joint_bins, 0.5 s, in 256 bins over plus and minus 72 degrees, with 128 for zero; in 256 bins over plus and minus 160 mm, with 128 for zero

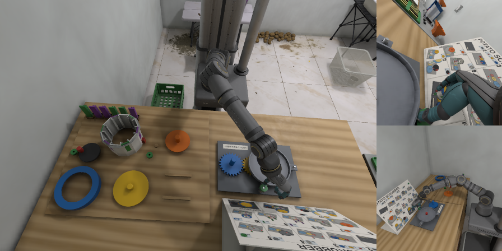R joints 15 60 59 64 -45 34 -18, 649 220 908, 20 0 -98, 64 76 12, 40, tips 19 -2 104, 13 64 106, 5 36 62. Torso joints 480. Base. Camera 830 -87 1621, -53 -4 -85, -8 100 0

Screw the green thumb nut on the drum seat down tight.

135 125 130 136 130 126 126 7 126 140 124 128 128 128 128 128 128 128 128 128 128
